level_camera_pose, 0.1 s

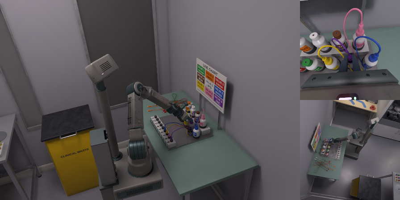R 223 1167 1546, 66 71 24, 35 0 -94, 13. Base. Camera 1295, -4 53 85, 100 9 0
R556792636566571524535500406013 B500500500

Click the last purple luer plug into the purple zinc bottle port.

R556792637566571524535500406028
